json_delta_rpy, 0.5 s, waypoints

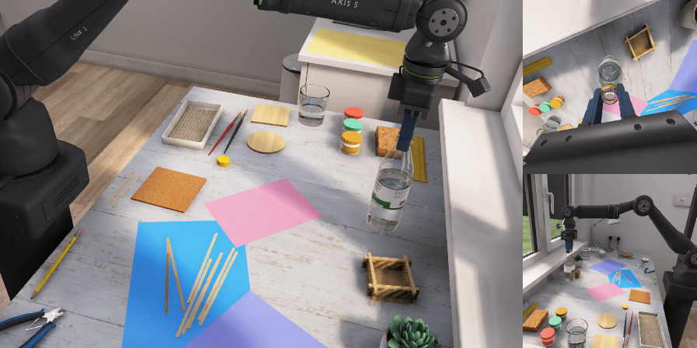R 131 -727 238, 0 -1 -100, -100 7 0, 27. Camera -655 -639 693, 79 16 -60, 25 -97 7

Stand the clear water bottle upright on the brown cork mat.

{"arm": {"position": {"x": 1.4, "y": 187.1, "z": 9.7}, "rotation": {"roll": 0.3, "pitch": 0.3, "yaw": 5.1}, "grip": 0.18}}
